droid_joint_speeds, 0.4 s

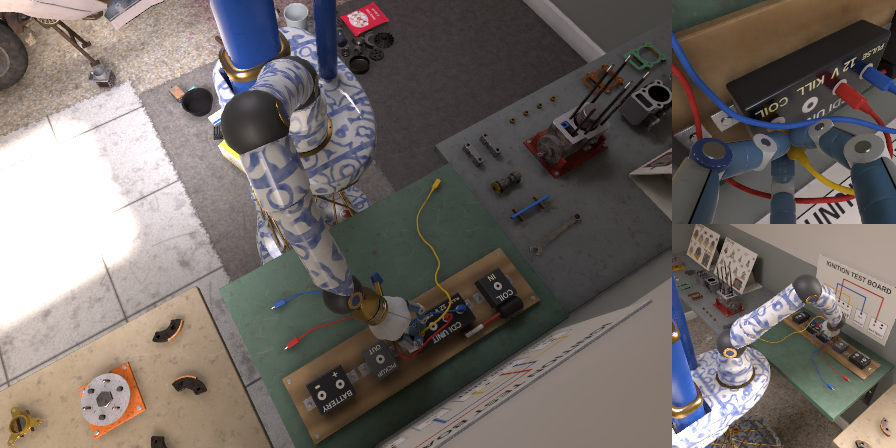R joints 39 44 27 105 47 24 -109, 611 -28 72, 45 45 -77, 53 55 64, 4, tips 0 -4 143, 12 6 145, -11 5 146. Torso joints 521. Base. Camera 647 -227 1013, -33 18 -93, 51 86 -2

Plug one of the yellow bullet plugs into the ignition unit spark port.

[0.01, 0.06, 0.03, -0.01, 0.01, -0.05, -0.04, 0.78, 0.000, 0.016, -0.015, -0.021, -0.012, -0.025, 0.021, -0.010, -0.026, 0.000, 0.000, 0.000, 0.000]
